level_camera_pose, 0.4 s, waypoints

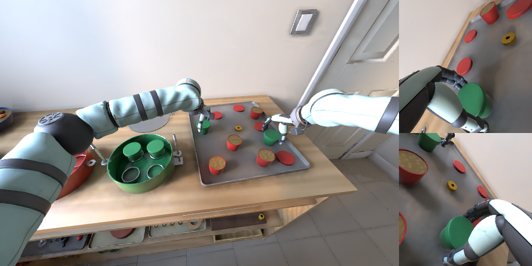R 268 368 371, 0 100 0, -36 0 93, 68, tips 13 -1 104, 18 79 105, 4 79 105. L 11 368 442, 0 100 0, -40 0 -91, 68, tips 13 1 104, 18 -79 105, 3 -80 105. Base. Head 4 29. Camera 415, -1 69 73, 100 2 0
R567592343500600500464500593068t500500500i500500500m500500500 L503592360500600500460500409068t500500500i500500500m500500500 B500500500 E500500

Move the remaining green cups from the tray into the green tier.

R567592343500600500464500593052t500508500i500492500m500492500 L503592361500600500460500409053t500492500i500509501m500508500 E500501
